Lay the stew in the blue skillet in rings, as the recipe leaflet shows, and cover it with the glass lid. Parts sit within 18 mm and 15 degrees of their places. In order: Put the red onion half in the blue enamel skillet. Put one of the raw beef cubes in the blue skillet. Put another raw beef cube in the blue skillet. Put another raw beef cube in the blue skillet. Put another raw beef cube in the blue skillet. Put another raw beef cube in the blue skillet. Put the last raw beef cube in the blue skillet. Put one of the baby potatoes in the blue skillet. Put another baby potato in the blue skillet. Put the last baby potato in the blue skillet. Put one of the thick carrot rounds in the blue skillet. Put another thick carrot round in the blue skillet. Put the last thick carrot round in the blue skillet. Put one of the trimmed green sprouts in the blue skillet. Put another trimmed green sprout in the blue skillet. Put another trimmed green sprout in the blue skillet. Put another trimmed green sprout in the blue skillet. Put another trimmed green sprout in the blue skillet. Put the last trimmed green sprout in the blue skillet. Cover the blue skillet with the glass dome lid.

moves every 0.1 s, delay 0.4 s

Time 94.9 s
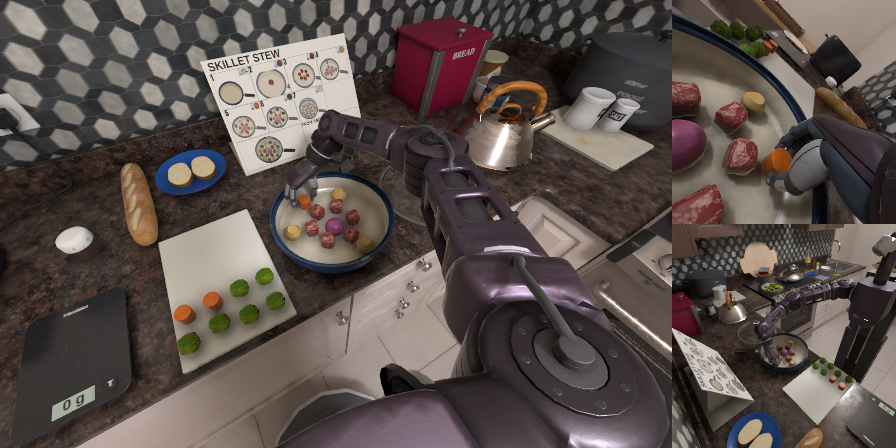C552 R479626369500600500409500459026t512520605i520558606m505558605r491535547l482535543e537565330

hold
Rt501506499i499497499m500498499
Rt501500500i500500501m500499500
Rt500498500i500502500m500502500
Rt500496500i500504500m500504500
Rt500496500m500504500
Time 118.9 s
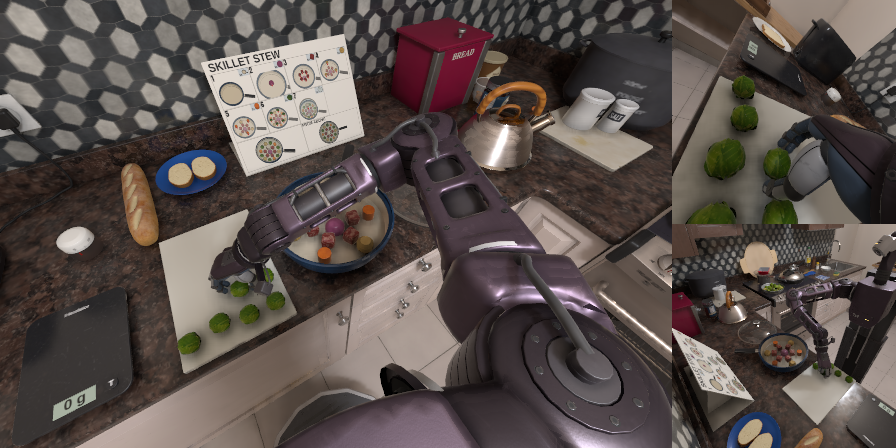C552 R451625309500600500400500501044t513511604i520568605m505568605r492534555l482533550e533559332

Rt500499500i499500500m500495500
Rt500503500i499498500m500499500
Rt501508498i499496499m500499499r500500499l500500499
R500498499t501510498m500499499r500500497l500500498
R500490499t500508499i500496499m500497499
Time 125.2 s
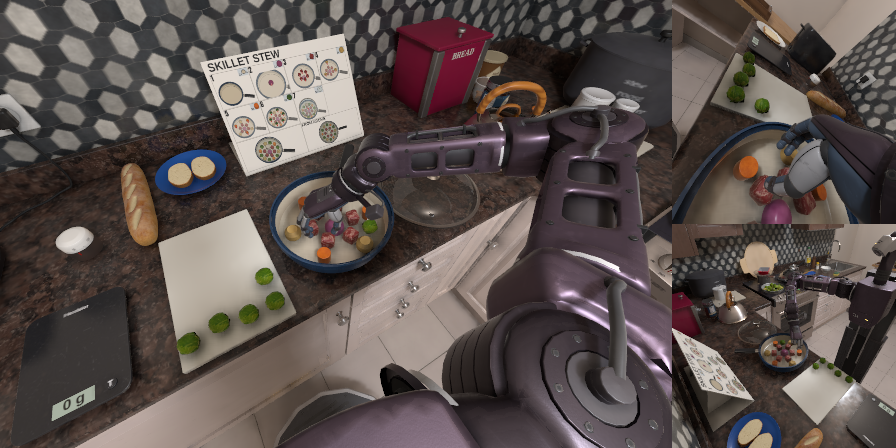C552 R490611332501600500400501496036t512515605i520564605m505564605r492534555l482533550e574549320

R474509484500499501500
R488509492
R496505496
hold
hold
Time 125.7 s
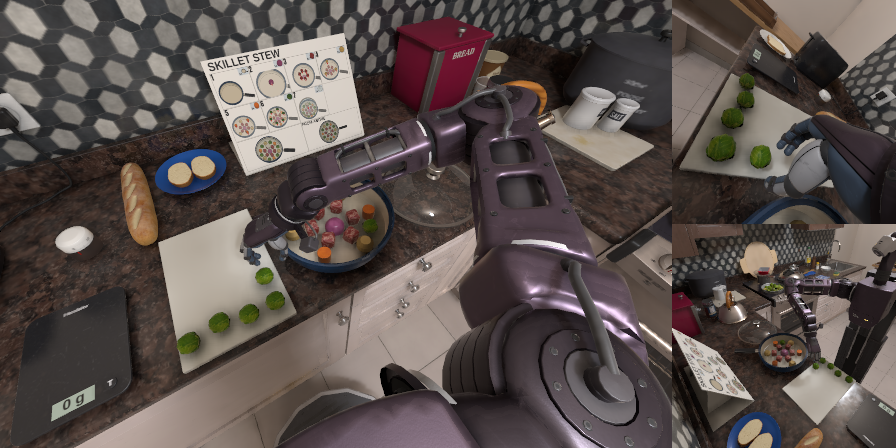C552 R466613317501600500400501492036t512515605i520564605m505564605r492534555l482533550e551550330

hold
hold
hold
R501500499
hold
hold
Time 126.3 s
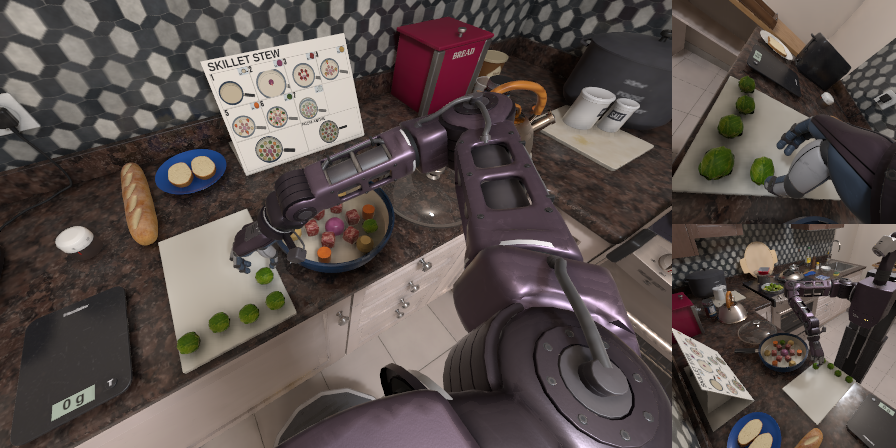C552 R462616315500600500400500492036t512515605i520564605m505564605r492534555l482533550e547552331

hold
R499510499t500496500i500505500m500504500
R499520499
R500523499
R500519499
R500512499
R499504499
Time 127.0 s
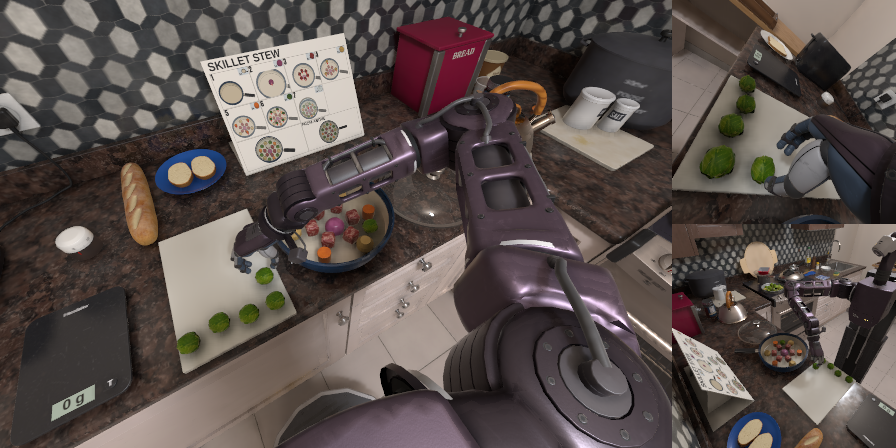C552 R462617315500600500400500492038t512514605i520565605m505565605r492534555l482533550e548553331

hold
hold
hold
Rt500506500i500495500m500495500
hold
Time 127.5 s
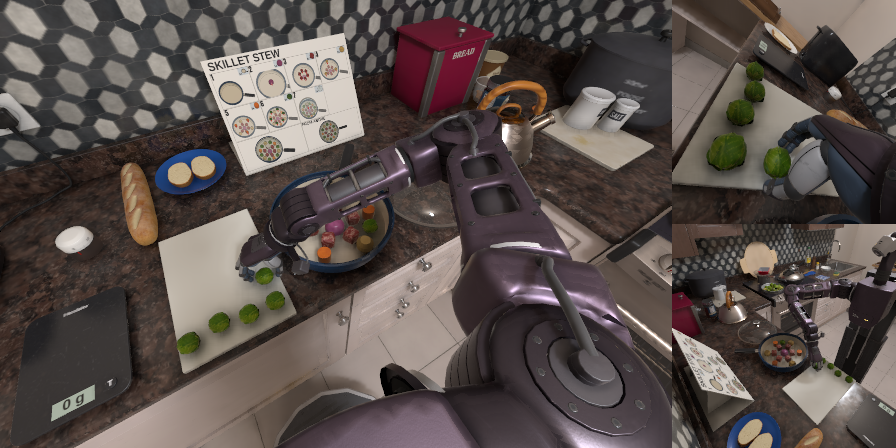C552 R462625315500600500400500492044t512511605i520568605m505568605r492534555l482533550e547558331

Rt500506500i500495500m500495500
Rt500505500i500495500m500495500
Rt500504500i500495500m500495500
Rt500501500i499499500m500499500
Rt501506498i499498499m500499499r500500499l500500499
Rt501510497i499497499m500497498r500500497l500500498
R500495499t501509498
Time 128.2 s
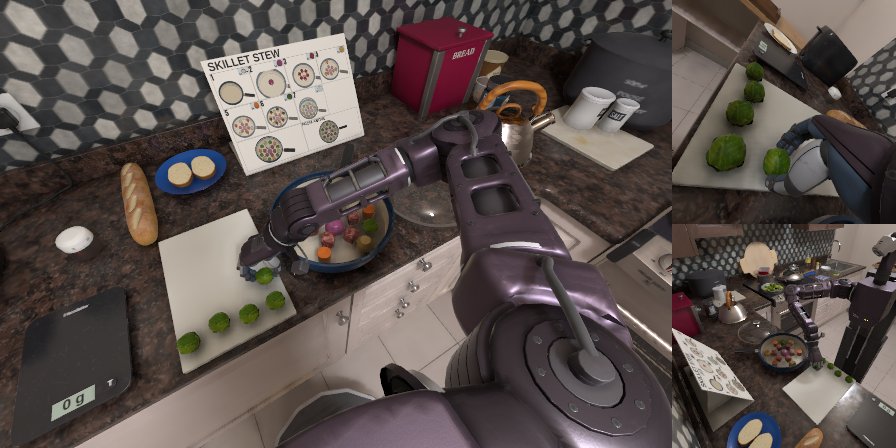C552 R462625315500600500400500492033t512517605i520563605m505562605r492534555l482533550e547558331

R500485499i500495500m500496499r500500498l501500498
R502472500r500500498l501501498
R506460501r500500498
R518460505t500508499i499495499m500496499r500500498l500500498
R534473510e538479488
